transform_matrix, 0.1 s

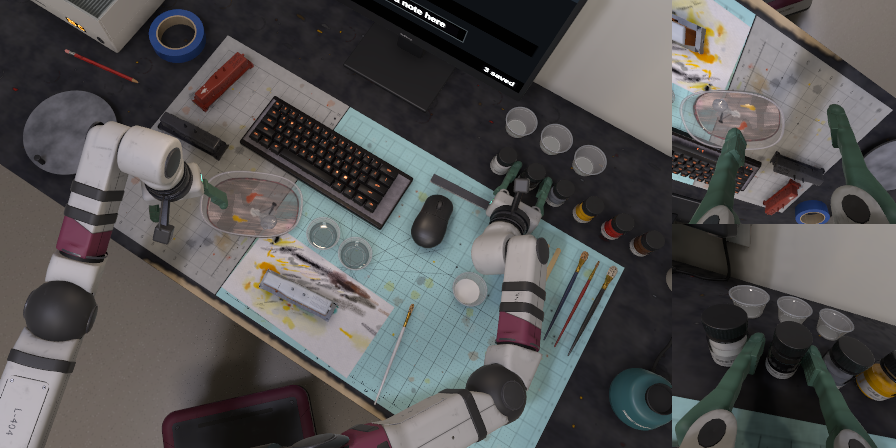R 478 -703 23, 68 -65 -34, -69 -73 0, 47. L 522 -72 109, 0 0 -100, 0 100 0, 100. Camera 176 -234 1015, 28 -8 -96, -21 -98 2
right matrix: 0.248 -0.688 0.682 0.478 -0.237 -0.725 -0.646 -0.703 0.940 -0.001 -0.342 0.023; gripper: 0.047
left matrix: -1.000 0.000 0.000 0.522 0.000 1.000 0.000 -0.072 0.000 0.000 -1.000 0.109; gripper: 0.100

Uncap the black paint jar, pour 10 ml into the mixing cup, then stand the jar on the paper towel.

right matrix: 0.245 -0.688 0.683 0.481 -0.233 -0.726 -0.647 -0.706 0.941 -0.001 -0.338 0.021
